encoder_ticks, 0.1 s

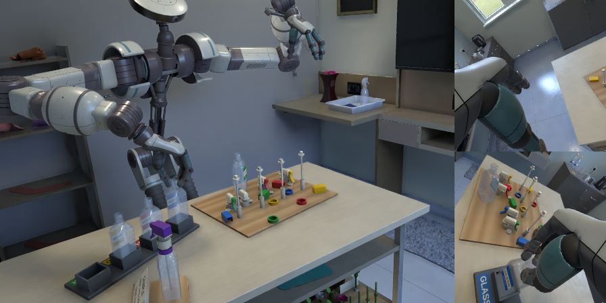R joints 113 81 -104 110 110 -50 -40, 596 -384 177, 0 0 -100, 51 86 0, 14, tips 22 40 153, 34 73 155, 8 75 154. L joints 78 71 -21 128 77 -102 44, 544 365 468, 0 0 -100, -100 0 0, 119, tips 21 14 152, 30 -130 154, 6 -130 154. Torso joints 508. Base. Camera 1637 -1059 656, -72 63 -31, 68 73 -9
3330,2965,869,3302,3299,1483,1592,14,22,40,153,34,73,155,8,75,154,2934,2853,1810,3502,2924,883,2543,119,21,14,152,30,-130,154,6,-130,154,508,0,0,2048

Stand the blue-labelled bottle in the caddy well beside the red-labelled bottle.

3325,2965,868,3299,3299,1488,1587,0,23,54,149,32,64,152,8,69,152,2934,2853,1810,3502,2924,883,2543,119,21,14,152,30,-130,154,6,-130,154,508,0,0,2048
